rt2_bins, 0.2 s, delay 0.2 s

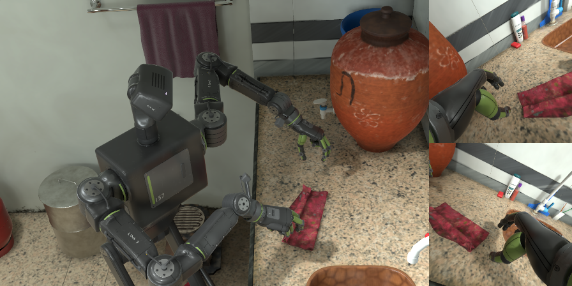R 360 217 1000, -9 30 -95, 73 67 14, 64, tips 15 7 125, 24 86 125, 6 87 125, -10 40 66, -22 40 59. L 202 524 997, 23 -13 -96, -81 -57 -12, 52, tips 15 -13 124, 24 -80 126, 7 -80 126, -10 -41 66, -21 -39 60. Camera 1301 -689 2413, -63 46 -63, 65 76 -10

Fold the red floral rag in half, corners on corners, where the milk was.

0 128 128 128 128 128 128 85 128 128 128 128 128 128 128 128 128 128 128 128 128 128 128 129 122 118 130 134 119 208 128 124 128 128 135 128 128 135 128 128 128 128 128 128 128
